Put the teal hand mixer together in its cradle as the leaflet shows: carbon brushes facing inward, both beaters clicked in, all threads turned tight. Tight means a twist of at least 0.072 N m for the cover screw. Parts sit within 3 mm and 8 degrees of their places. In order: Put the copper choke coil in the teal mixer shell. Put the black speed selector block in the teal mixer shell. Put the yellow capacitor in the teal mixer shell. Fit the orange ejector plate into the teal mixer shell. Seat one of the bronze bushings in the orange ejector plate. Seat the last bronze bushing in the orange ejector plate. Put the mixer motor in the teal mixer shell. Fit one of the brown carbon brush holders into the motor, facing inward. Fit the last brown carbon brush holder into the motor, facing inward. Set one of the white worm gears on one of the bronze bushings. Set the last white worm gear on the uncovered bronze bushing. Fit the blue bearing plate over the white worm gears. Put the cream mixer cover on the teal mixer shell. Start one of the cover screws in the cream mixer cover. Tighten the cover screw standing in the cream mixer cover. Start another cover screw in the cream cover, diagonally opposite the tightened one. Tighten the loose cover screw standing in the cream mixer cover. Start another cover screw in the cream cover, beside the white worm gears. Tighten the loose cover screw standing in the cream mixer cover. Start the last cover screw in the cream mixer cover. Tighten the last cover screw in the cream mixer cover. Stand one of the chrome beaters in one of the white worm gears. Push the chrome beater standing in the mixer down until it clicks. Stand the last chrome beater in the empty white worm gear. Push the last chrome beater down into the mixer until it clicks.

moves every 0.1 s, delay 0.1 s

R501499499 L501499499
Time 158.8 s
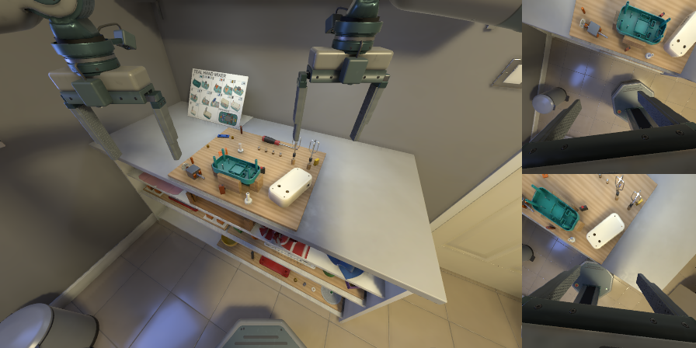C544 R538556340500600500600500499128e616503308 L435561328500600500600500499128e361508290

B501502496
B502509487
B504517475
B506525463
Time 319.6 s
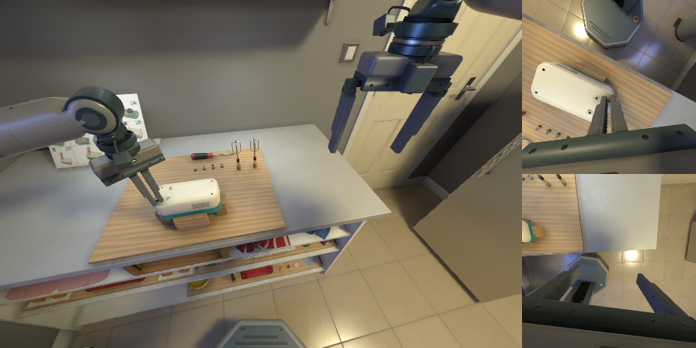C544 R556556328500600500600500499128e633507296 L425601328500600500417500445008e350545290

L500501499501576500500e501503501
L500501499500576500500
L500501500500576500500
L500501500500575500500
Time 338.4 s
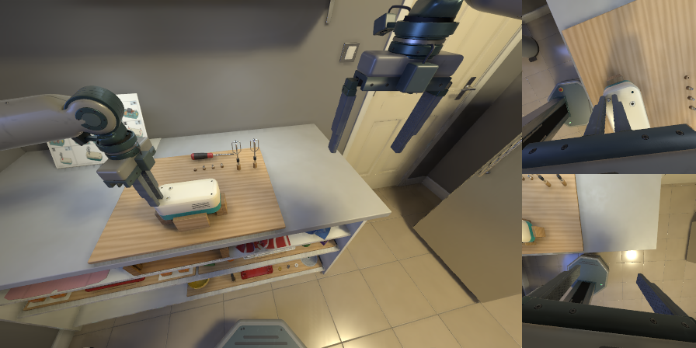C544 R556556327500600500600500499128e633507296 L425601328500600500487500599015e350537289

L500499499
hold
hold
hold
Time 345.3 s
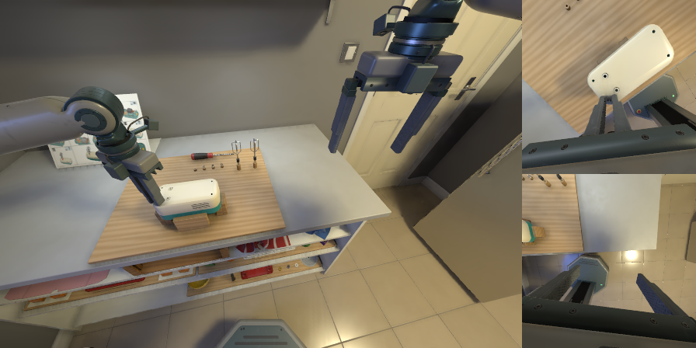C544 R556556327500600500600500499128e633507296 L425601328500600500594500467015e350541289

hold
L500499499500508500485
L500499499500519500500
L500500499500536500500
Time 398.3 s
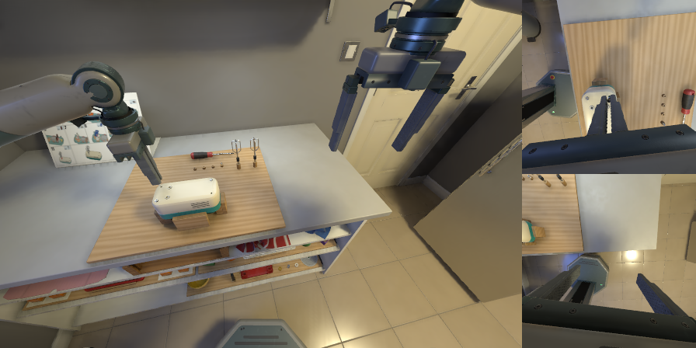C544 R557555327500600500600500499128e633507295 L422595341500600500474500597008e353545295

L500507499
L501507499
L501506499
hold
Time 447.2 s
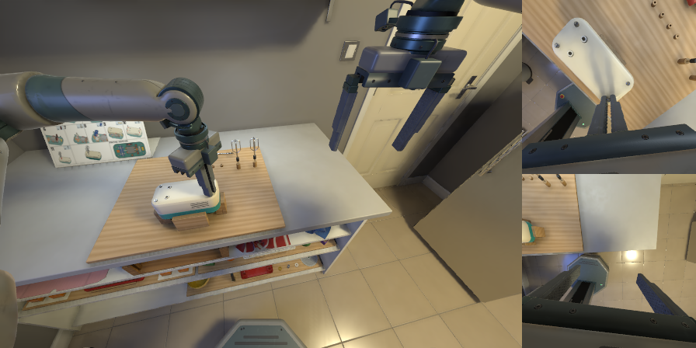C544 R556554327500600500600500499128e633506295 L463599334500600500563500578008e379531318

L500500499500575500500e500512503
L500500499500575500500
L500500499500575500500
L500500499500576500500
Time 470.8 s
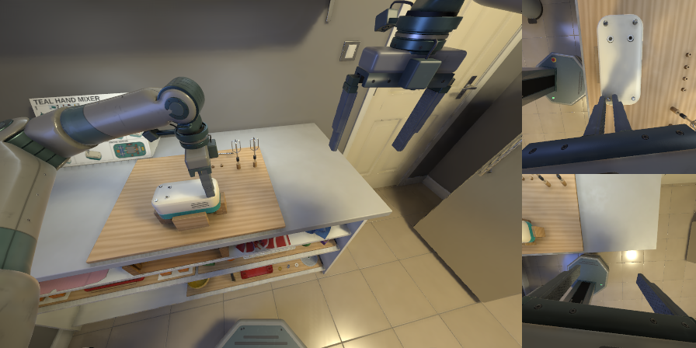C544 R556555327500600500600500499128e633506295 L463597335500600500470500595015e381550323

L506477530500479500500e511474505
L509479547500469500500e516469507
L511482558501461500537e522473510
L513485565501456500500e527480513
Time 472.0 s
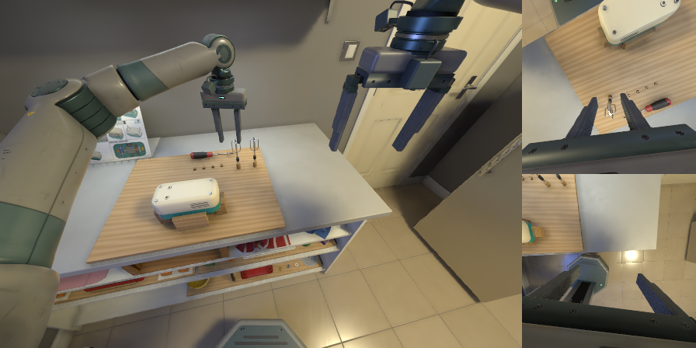C544 R556555327500600500600500499128e632506295 L474588391500600499400500497052e411536334

L505510532502478500500
L502509519501486500500
L501505509501493500500
hold
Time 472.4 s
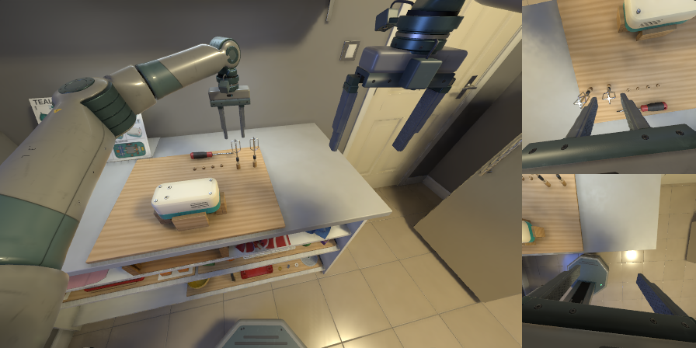C544 R556555327500600500600500499128e632506295 L475590397500600499402500481052e417537336

hold
hold
L500507499
L500515499
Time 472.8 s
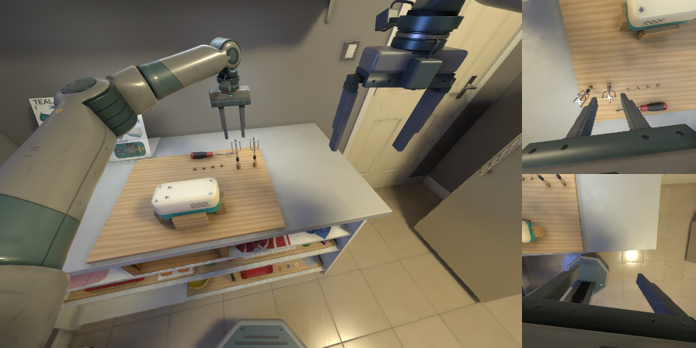C544 R556554327500600500600500499128e632506295 L475591398500600500402500481052e417537336

L500523499
L499526499
L499526498
L499523499
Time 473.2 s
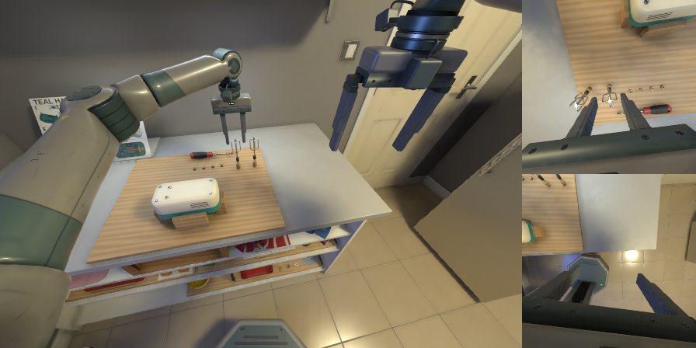C544 R556555327500600500600500499128e632506295 L475599398500600500402500481052e416542337

L499518499
L499514499
L499508498
hold
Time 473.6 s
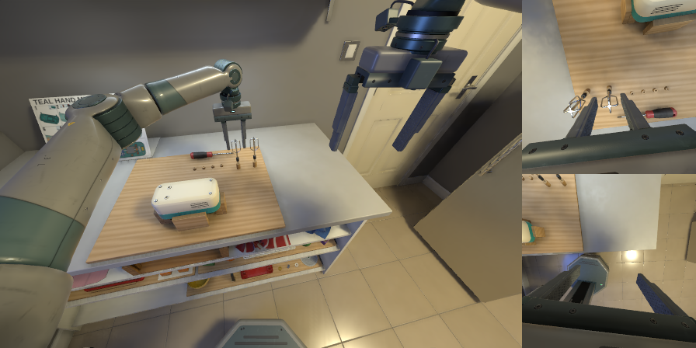C544 R556555327500600500600500499128e632506295 L475604398500600500402500481052e416545337

hold
L499500499500500500460
L499499499500500500460
L500499499500500500465
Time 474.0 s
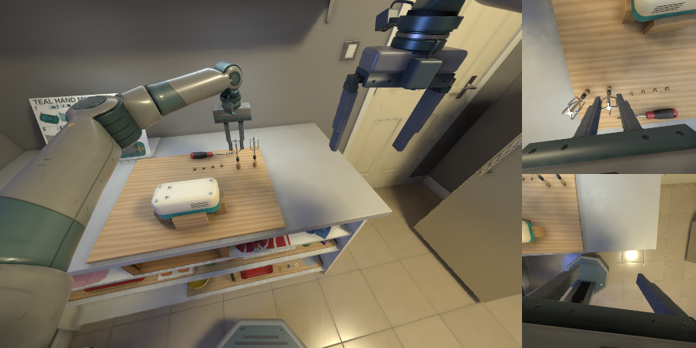C544 R556555327500600500600500499128e632506295 L475604398500600500402500481035e416545337

hold
hold
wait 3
L499499498
L498499498
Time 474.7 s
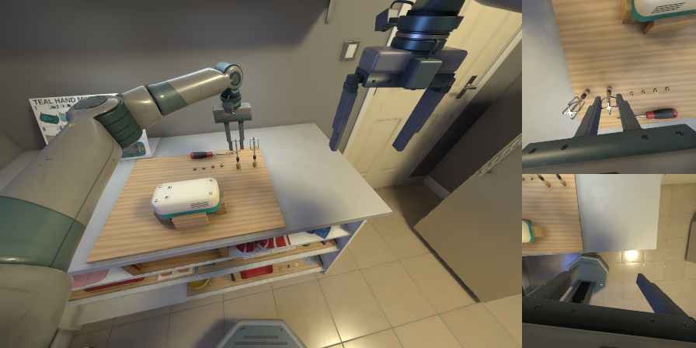C544 R556555327500600500600500499128e632506295 L475604398500600500402500481035e416545337

hold
hold
hold
L499490499
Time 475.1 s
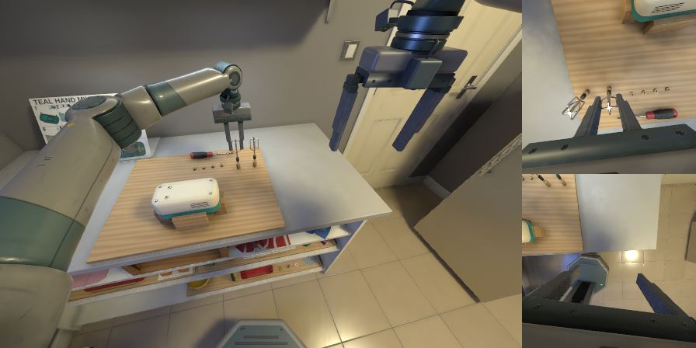C544 R556555327500600500600500499128e632506295 L475604397500600500402500481035e415545337

L499480498
L498467496e504481499
L494459491e497476496
L486457478
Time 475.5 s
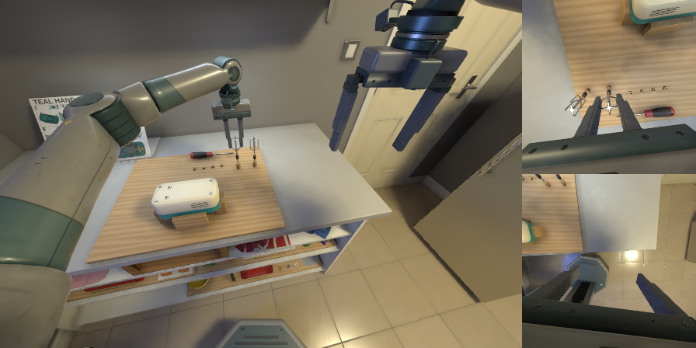C544 R556555327500600500600500499128e632506295 L475596397500600500402500481035e415540336

L477459464
L470463454
L466466449
L464470446e450480475
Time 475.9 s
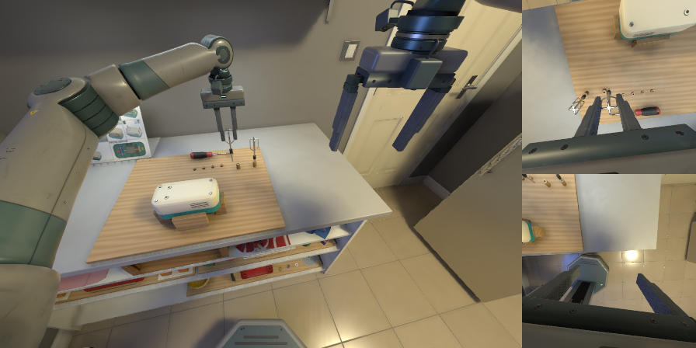C544 R556555327500600500600500499128e633506295 L467584385500600501402500481035e402534331

L464471445e451474471
L464472444e452476469
L463473443e454483469
L463475443e455486467
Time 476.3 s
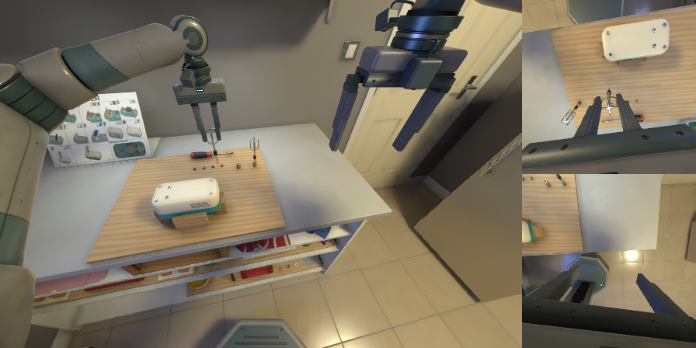C544 R556554327500600500600500499128e633506295 L457576370500600501402500481035e386527322

L463476443e457480463
L463477443e458481460
L464478443e460485460
L466481445
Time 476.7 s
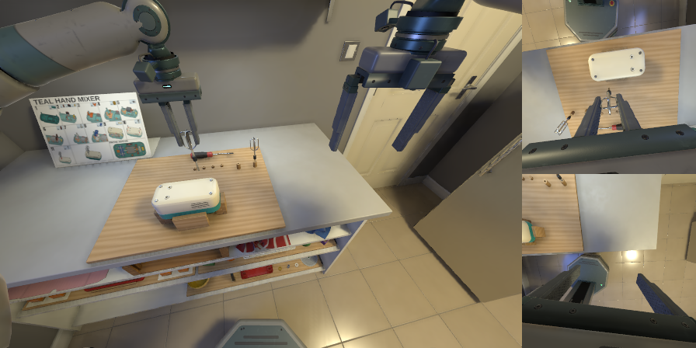C544 R556555327500600500600500499128e633506295 L444568350500600501402500481035e372521309

L468484449
L472488456
L476492462
L481497471
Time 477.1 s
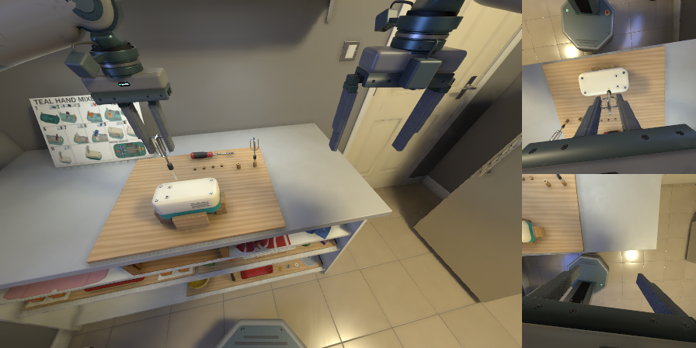C544 R556554327500600500600500499128e633506295 L435564336500600501402500481035e362521299

L487501478
L492502486
hold
hold
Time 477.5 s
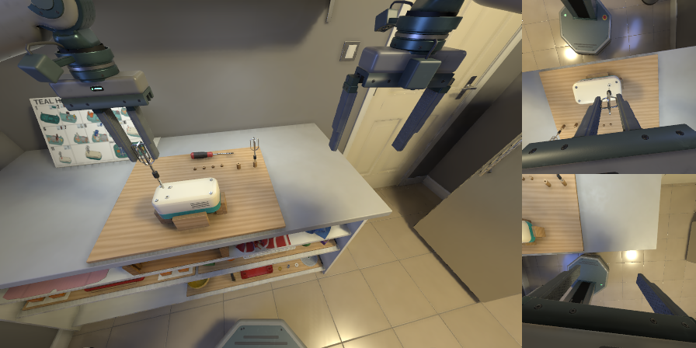C544 R557554327500600500600500499128e633506295 L431564331500600500402500481035e358522295

hold
hold
L501505499
L501511499
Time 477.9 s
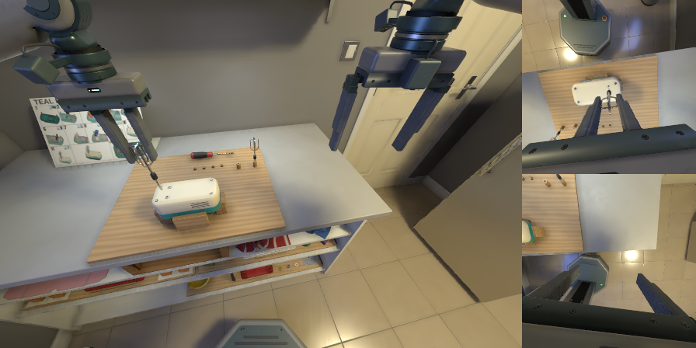C544 R556555327500600500600500499128e633506295 L431565331500600500402500481035e358522295

L501516499e498505500
L500516499
L500514499
L500511499
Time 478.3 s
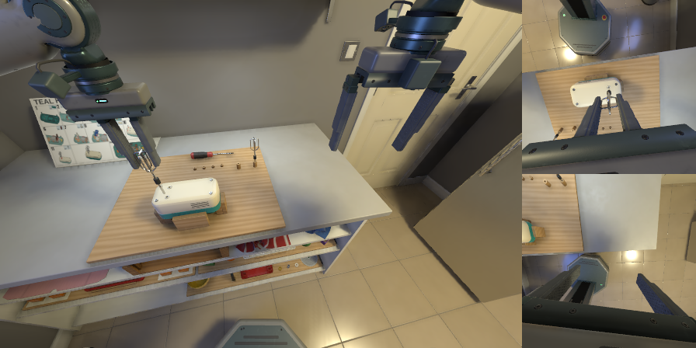C544 R556555327500600500600500499128e633506295 L431570331500600500402500481035e357524295

L501510499
L501509499
hold
hold
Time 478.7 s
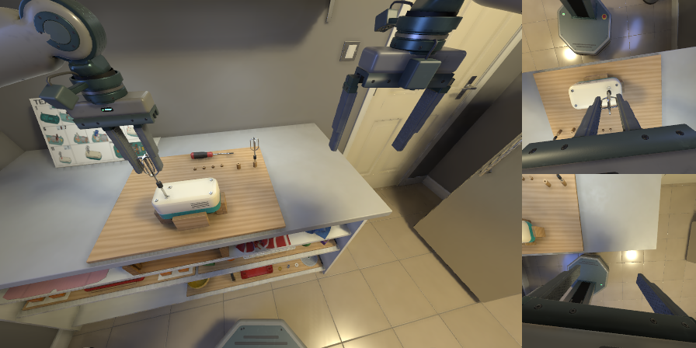C544 R556555327500600500600500499128e633506295 L431573331500600500402500481035e357526295

hold
hold
L500504499
L500508499
L500511499
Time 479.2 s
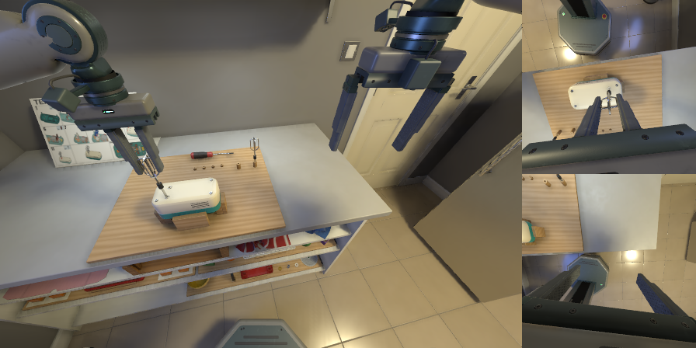C544 R556555327500600500600500499128e633506295 L431574331500600500402500481035e357526295

L500510499
L500508499
L500505499
L501503499
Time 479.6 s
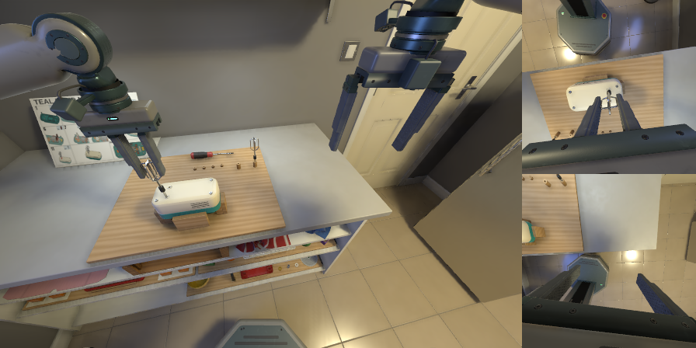C544 R556555327500600500600500499128e633506295 L431578331500600500402500481035e356528295

hold
hold
L500501499
hold
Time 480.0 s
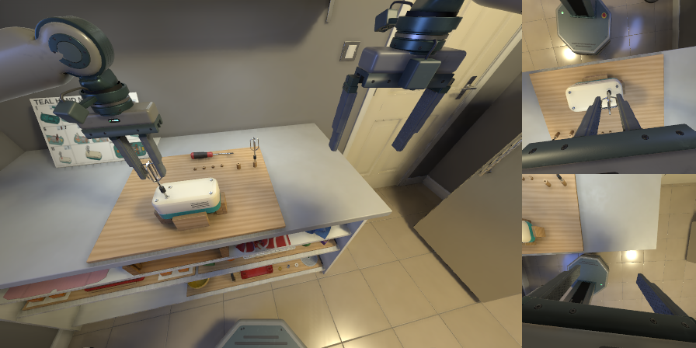C544 R556555327500600500600500499128e633506296 L431578331500600500402500481035e356528295

hold
L500501499500499500511
hold
hold
hold
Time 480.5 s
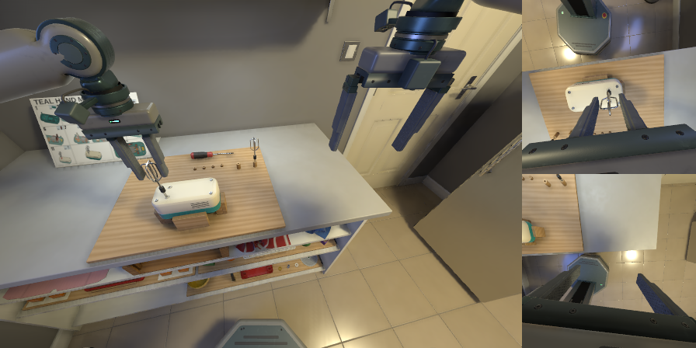C544 R556555327500600500600500499128e633506295 L431578331500600500402500480046e356528295

L501495498
L500487498
L500478499
L500470499
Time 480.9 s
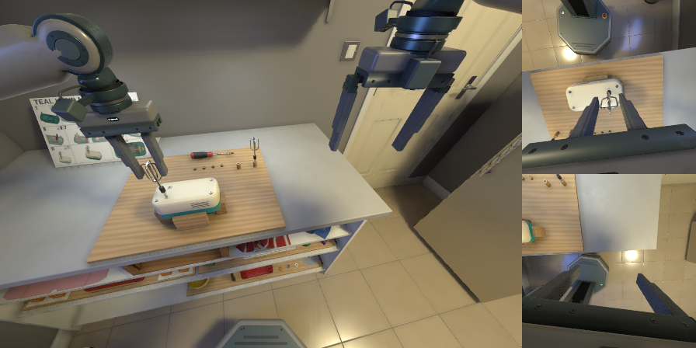C544 R556555327500600500600500499128e633506295 L431574331500600500402500480046e357527295

L500469499
L500473499
L500481499e503489499
L500489499e502492499
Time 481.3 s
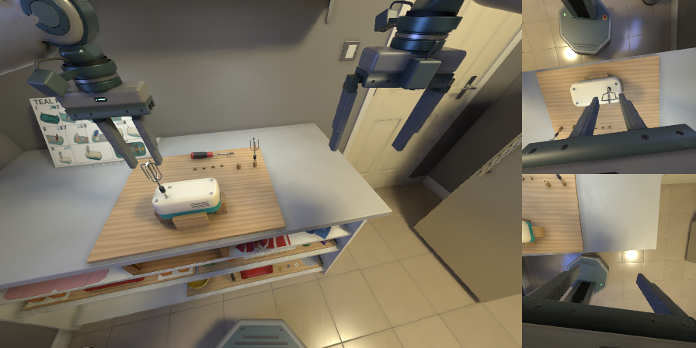C544 R556555327500600500600500499128e633506295 L431567331500600500402500480046e358523295

L500494499e501496500
hold
hold
hold
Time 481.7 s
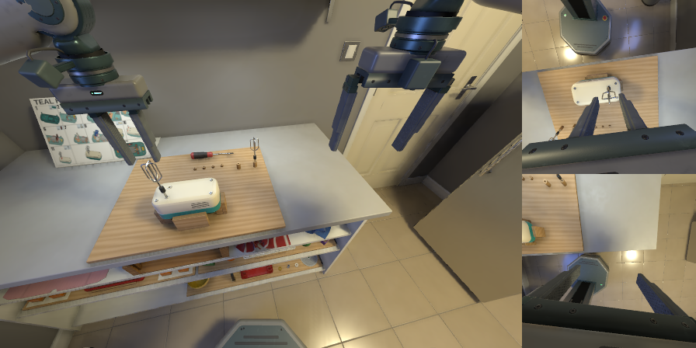C544 R556555327500600500600500499128e633506295 L431566331500600500402500480046e358522295

L500499499500500500460
L500500499500500500460
L501500499500500500466
hold
L501501499
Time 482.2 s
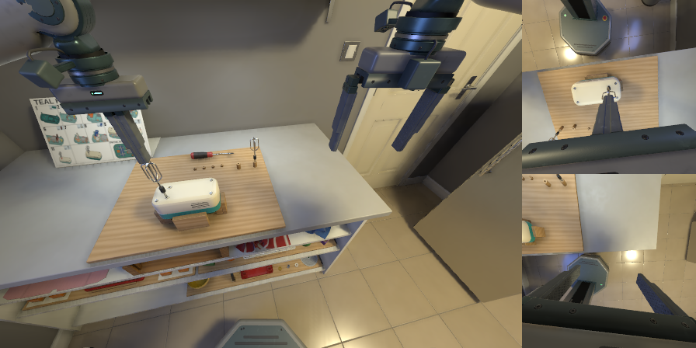C544 R556555327500600500600500499128e633506295 L431566331500600500402500480000e358522295

L500503499
L500505498
L500507498
L500508499
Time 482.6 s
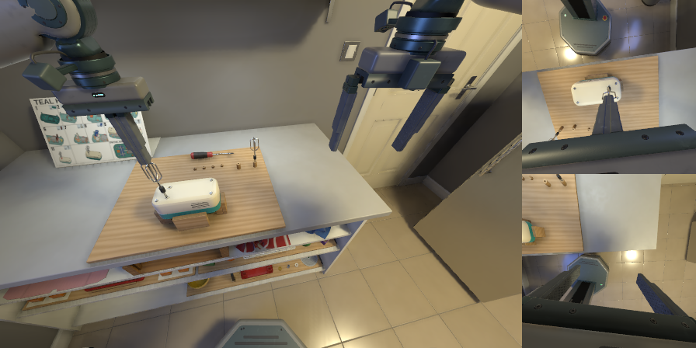C544 R556555327500600500600500499128e633506295 L431567331500600500402500480000e358523295

L500509499
L500511499
L499514499
L499515499
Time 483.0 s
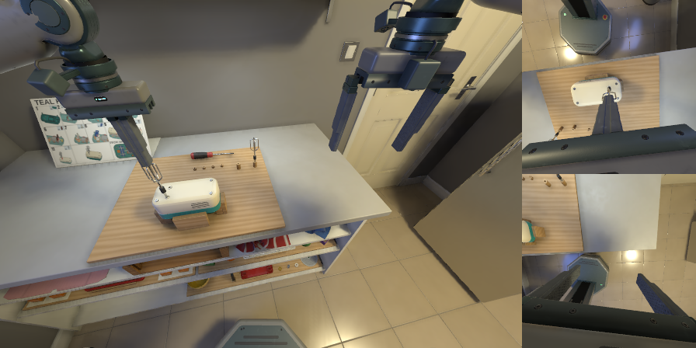C544 R556555328500600500600500499128e632507296 L431568331500600500402500480000e357524296

hold
hold
hold
L498508500
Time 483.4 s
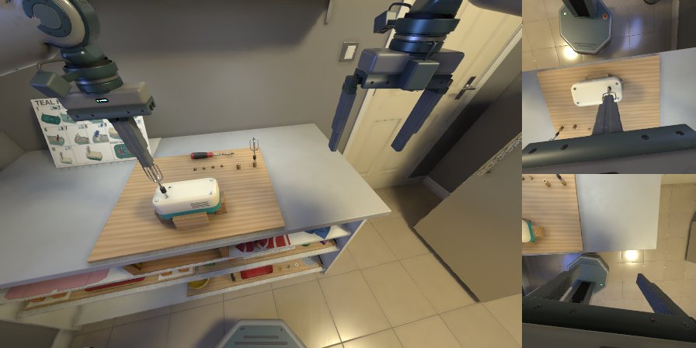C544 R556555328500600500600500499128e632507296 L431568332500600501402500480000e357524296

L498502499
L498497499
L499492499
L503487503
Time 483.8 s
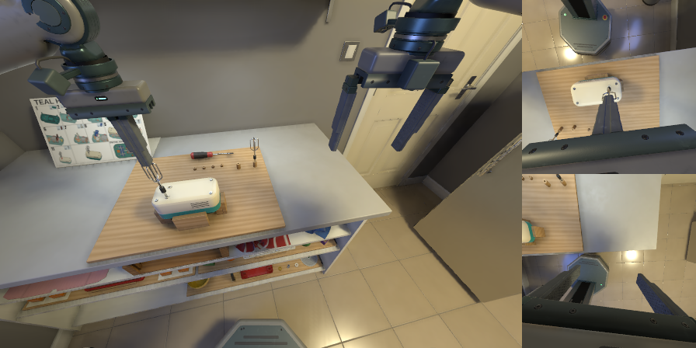C544 R556555328500600500600500499128e633506295 L431568331500600500402500480000e358523295

L510483509
L521488520e521488520
L531496532e530490530
L539504543e539493538
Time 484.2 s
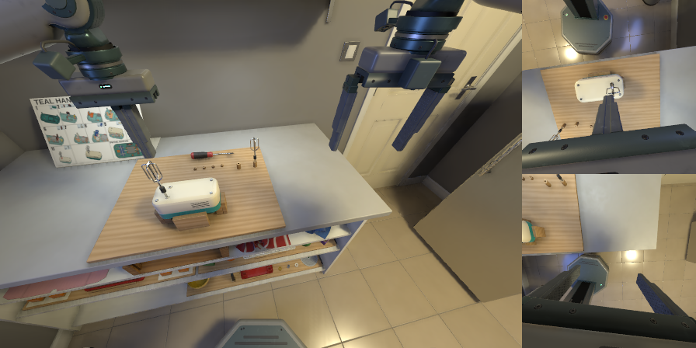C544 R557554327500600500600500499128e633506296 L436564337500600499402500480000e363520301

L545510550501501500540e545497543
L548513553501501500540e549500544
L549515554501500500540e552502543
L550517554501500500524e554505541
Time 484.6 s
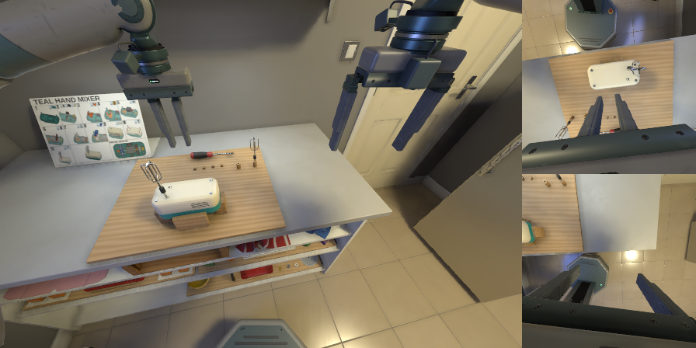C544 R556555327500600500600500499128e633506295 L453568355500600499402500480052e378519314

L549518554e555507538
L549520554e557509536
L549520555e559511533
L549522554e562513531
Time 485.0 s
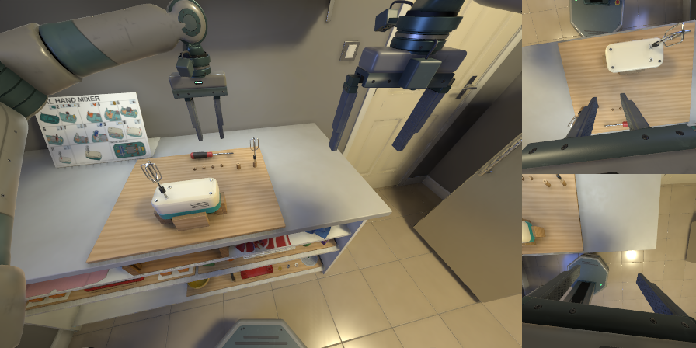C544 R556555327500600500600500499128e633506295 L468574373500600499402499481052e396521325

L548522554e564515528
L547524552e566516525
L545524551e569516522
L541524546
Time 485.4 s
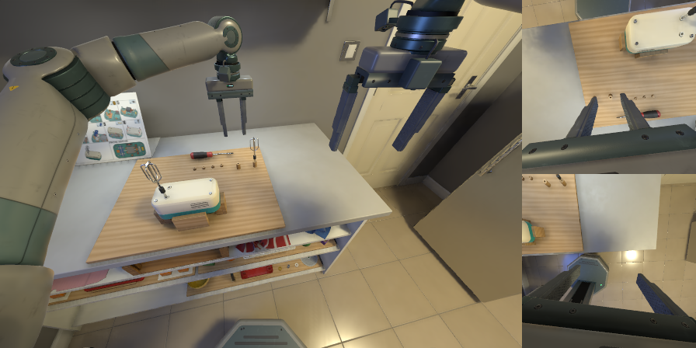C544 R556555327500600500600500499128e632506295 L483582389500600498402499481052e417525334

L536522540
L528522532
L521520524
L512514514
